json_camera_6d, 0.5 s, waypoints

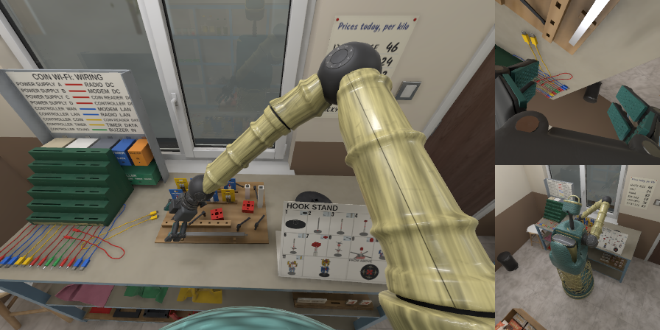R -288 223 685, -62 65 44, 31 72 -63, 112. Base. Camera 772, 0 -78 -63
{"arm": {"position": [-0.288, 0.223, 0.685], "rotation": [0.723, 0.252, 0.643, 0.307, 0.717, -0.626], "gripper": 0.112}, "base": [0.000, 0.000, 0.000]}

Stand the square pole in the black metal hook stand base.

{"arm": {"position": [-0.209, 0.227, 0.725], "rotation": [0.640, 0.601, 0.479, -0.003, 0.625, -0.781], "gripper": 0.112}, "base": [0.000, 0.000, 0.000]}
